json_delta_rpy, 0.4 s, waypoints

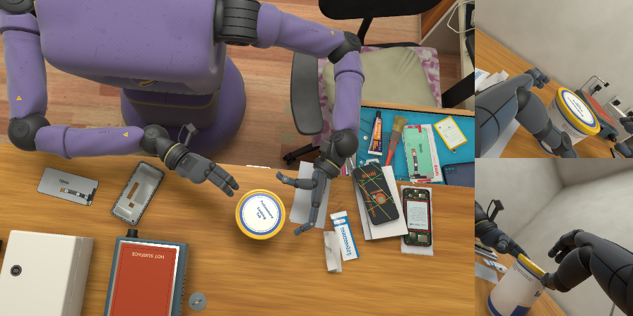R 533 266 226, 46 73 -50, 27 43 86, 32, tips 17 17 105, 26 64 106, 7 64 106. L 554 406 189, 36 -91 -20, -93 -37 0, 83, tips 17 28 93, 26 -110 94, 7 -110 94. Camera 686 295 1111, -24 -1 -97, -10 100 1

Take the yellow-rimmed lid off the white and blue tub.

{"right": {"position": {"x": 0.0, "y": 0.1, "z": -0.1}, "thumb": {"thumb_x": 0.0, "thumb_y": -0.1, "thumb_z": 0.2}, "index": {"index_x": 0.0, "index_y": -0.2, "index_z": 0.2}, "middle": {"middle_x": 0.0, "middle_y": 0.0, "middle_z": -0.2}}, "left": {"position": {"x": 21.8, "y": -47.0, "z": -38.2}, "thumb": {"thumb_x": 0.6, "thumb_y": -5.6, "thumb_z": 2.8}, "index": {"index_x": 0.0, "index_y": 6.2, "index_z": 3.1}, "middle": {"middle_x": 0.0, "middle_y": 3.7, "middle_z": 1.8}}}
